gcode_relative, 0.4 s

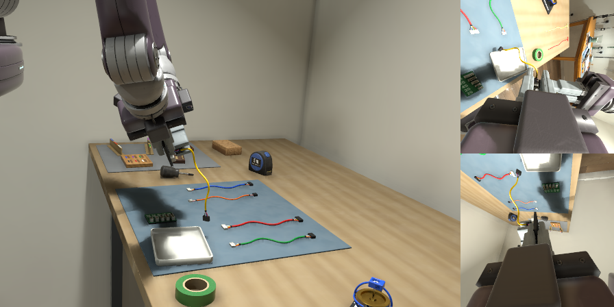R 422 -84 194, 25 67 -70, -94 1 -34, 8. L 455 -54 186, 22 -74 -63, -25 -67 70, 17. Camera 377 -860 387, 20 95 -25, 98 -19 7

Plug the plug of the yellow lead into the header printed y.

T1 G91 G1 X0.0 Y0.0 Z0.0 A0.0 B0.0 C0.0 S0.0
T2 G91 G1 X-1.6 Y17.4 Z16.9 A-0.5 B2.5 C2.0 S17.5
